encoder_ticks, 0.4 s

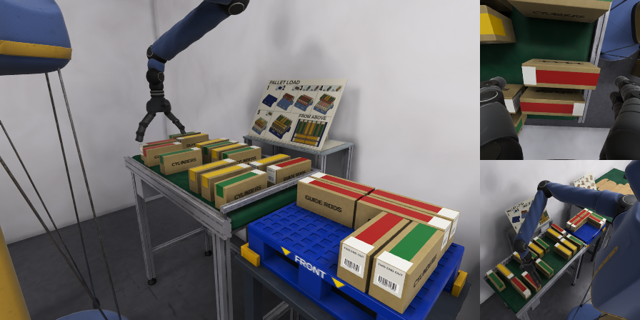R joints 82 25 -113 109 -67 -16 20, 607 -52 128, 0 0 -100, -89 45 0, 152, tips 0 -107 166, 15 106 168, -15 106 168. Torso joints 921. Base. Camera -343 -879 372, 87 39 -30, 41 -91 -2
2975,2334,763,3294,1283,1862,2271,152,0,-107,166,15,106,168,-15,106,168,921,0,0,2048

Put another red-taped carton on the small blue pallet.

2955,2330,757,3275,1296,1848,2256,152,0,-108,167,15,106,168,-15,106,169,920,0,0,2048
